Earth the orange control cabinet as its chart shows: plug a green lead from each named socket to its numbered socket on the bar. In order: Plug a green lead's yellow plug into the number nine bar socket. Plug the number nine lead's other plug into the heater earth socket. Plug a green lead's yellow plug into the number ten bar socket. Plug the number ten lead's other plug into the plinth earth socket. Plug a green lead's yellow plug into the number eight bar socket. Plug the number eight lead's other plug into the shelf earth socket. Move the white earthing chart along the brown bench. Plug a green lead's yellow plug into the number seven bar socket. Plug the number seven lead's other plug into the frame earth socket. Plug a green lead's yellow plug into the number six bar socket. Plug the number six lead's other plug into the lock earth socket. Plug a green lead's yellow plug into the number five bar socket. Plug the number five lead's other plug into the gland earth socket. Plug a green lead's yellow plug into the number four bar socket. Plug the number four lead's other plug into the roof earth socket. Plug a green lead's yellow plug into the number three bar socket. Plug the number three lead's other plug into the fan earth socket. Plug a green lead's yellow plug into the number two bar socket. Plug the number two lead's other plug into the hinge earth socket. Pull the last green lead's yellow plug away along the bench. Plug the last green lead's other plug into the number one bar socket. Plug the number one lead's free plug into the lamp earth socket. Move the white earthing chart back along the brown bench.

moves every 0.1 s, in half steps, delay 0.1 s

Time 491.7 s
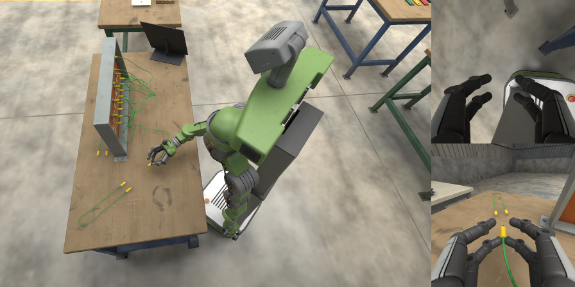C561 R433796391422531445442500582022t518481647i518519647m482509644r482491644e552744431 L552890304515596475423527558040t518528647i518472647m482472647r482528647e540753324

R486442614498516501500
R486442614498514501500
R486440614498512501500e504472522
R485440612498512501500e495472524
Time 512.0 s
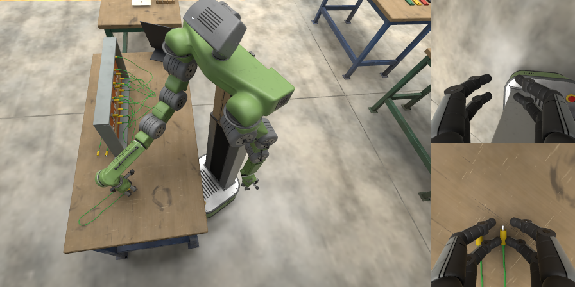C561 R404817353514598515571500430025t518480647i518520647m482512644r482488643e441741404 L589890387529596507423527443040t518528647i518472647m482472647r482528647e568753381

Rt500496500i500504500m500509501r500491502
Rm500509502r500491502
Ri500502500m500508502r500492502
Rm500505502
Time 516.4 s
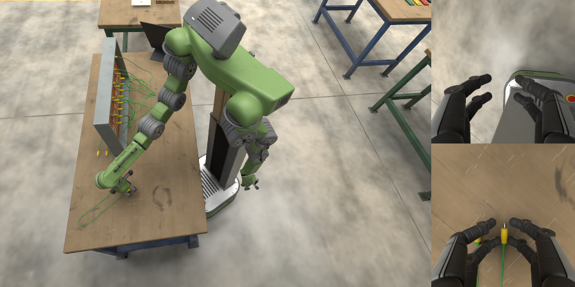C561 R403818352514598517577500436022t518481647i518519646m482514645r482489645e440740402 L589890387529596507423527443040t518528647i518472647m482472647r482528647e568753381

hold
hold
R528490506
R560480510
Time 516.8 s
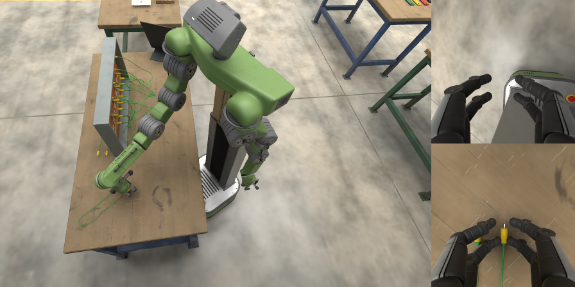C561 R404818352514598517577500436022t518481647i518519646m482513645r482489645e441741403 L589890386529596507423527443040t518528647i518472647m482472647r482528647e568753381

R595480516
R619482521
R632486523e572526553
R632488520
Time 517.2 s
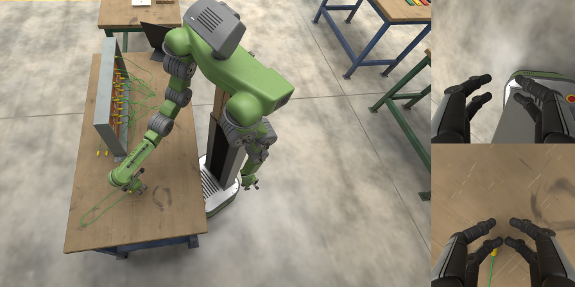C561 R425814355513598516577500436022t518481647i518519646m482510643r482493644e456746414 L589890387529596507423527443040t518528647i518472647m482472647r482528647e568753381

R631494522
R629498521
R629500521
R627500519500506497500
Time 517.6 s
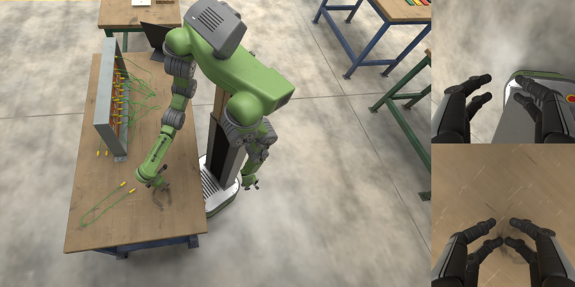C561 R452812359512598516577501436022t518481647i518519646m482509643r482493644e467748424 L589890387529596507423527443040t518528647i518472647m482472647r482528647e568753381

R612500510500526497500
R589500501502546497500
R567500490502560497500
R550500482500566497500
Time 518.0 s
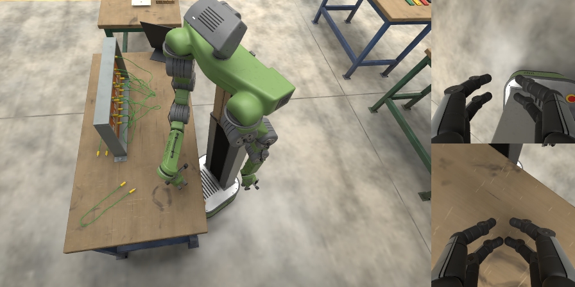C561 R474812360516598513560501420022t518481647i518519646m482509643r482493644e472747429 L590890387528596507423527443040t518528647i518472647m482472647r482528647e568753381

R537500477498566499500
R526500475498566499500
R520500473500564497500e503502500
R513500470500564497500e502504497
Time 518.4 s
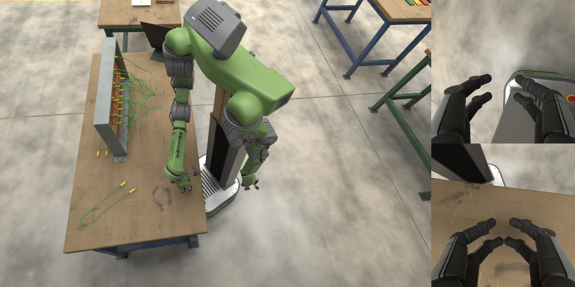C561 R482812355520598504516501401022t518481647i518519646m482509643r482493644e473746429 L589890387529596507423527443040t518528647i518472647m482472647r482528647e568753381

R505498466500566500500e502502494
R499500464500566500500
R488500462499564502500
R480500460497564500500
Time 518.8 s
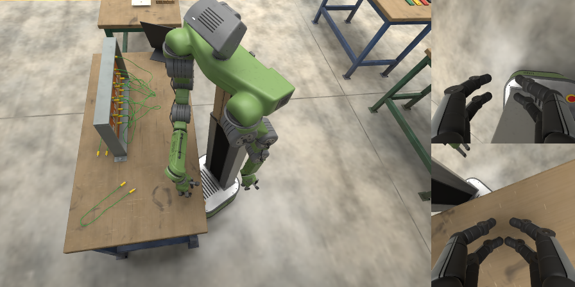C561 R483812347520598494468501405022t518481647i518519646m482509643r482493644e473746427 L589890387528596507423527443040t518528647i518472647m482472647r482528647e568753381

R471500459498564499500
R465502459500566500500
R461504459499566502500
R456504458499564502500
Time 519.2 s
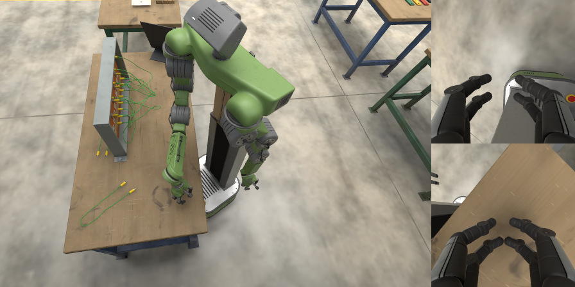C561 R476813338515598486428501431022t518481647i518519646m482509643r482493644e472745423 L589890387529596507423527443040t518528647i518472647m482472647r482528647e568753381

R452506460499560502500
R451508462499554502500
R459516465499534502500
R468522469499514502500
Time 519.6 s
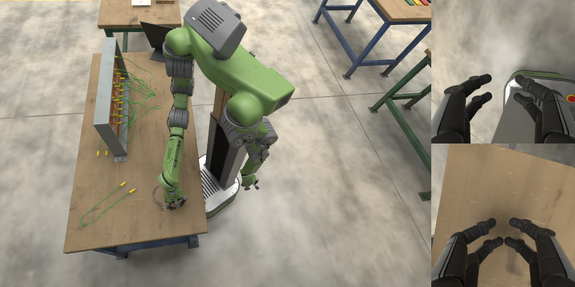C561 R467815329507598481406501466022t518481647i518519646m482509643r482493644e470744415 L589890387529596507423527443040t518528647i518472647m482472647r482528647e568753381

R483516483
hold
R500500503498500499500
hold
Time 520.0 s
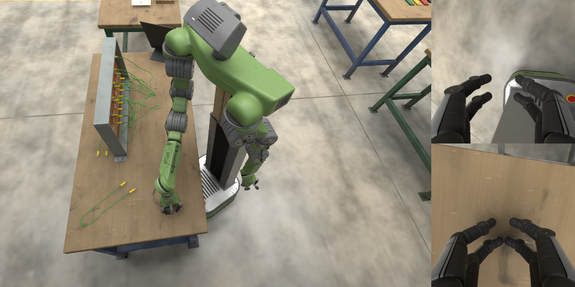C561 R463817325507598481405500469022t518481647i518519646m482509643r482493644e469744413 L589890386529596507423527443040t518528647i518472647m482472647r482528647e568753381

hold
R499486502t500499500i500501500m500511503r500487503
R499470502t500494500i500506500m500516503r500482503
R499458502
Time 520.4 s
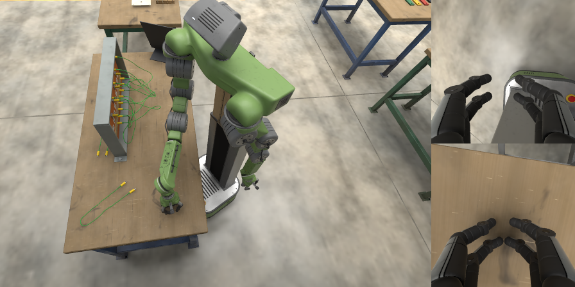C561 R464815325507598480405501469023t518480647i518519646m482515645r482487645e469743414 L589890387529596507423527443040t518528647i518472647m482472647r482528647e568753381

R499456502
R499458502
R499464502
R500478500
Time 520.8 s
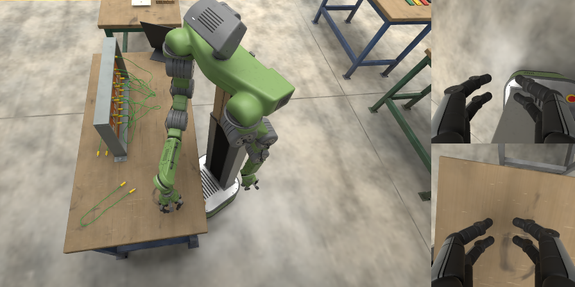C561 R464807326507598480405500469034t518475647i518525646m482525646r482475647e469740414 L589890387529596507423527443040t518528647i518472647m482472647r482528647e568753381

hold
hold
hold
hold
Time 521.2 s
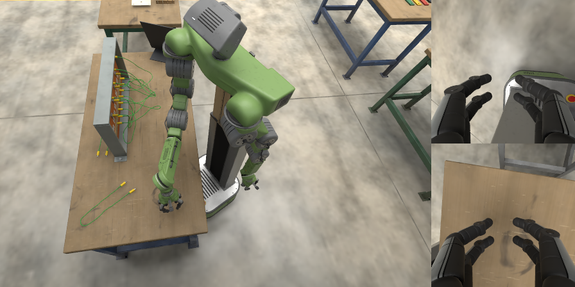C561 R464805325507598480405501469034t518475647i518525646m482525646r482475647e469740414 L589890386529596507423527443040t518528647i518472647m482472647r482528647e568753381

R475494494497484500500
R452488487496468499500
R443484486497452498500
R447486488497440498500
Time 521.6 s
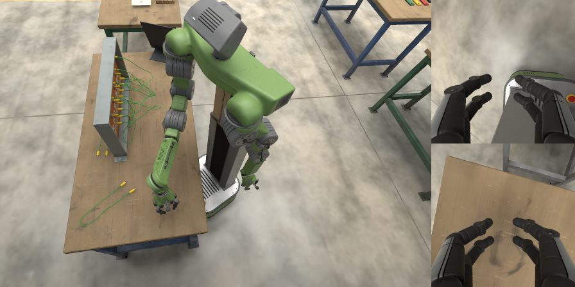C561 R456803323512597481413501450034t518475647i518525646m482525646r482475647e465739410 L590890387528596507423527443040t518528647i518472647m482472647r482528647e568753381

R452488497497434498500
R460492510498432499500
R465494524499432502500
R463496533500434503500
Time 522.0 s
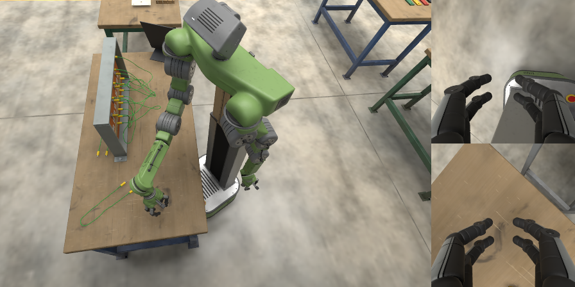C561 R448801325521597487448500415034t518475647i518525646m482525646r482475647e459737406 L589890386529596507423527443040t518528647i518472647m482472647r482528647e568753381

R459500542502434501500
R452502549502432501500
R442504554500432503500
R434504556500432503500
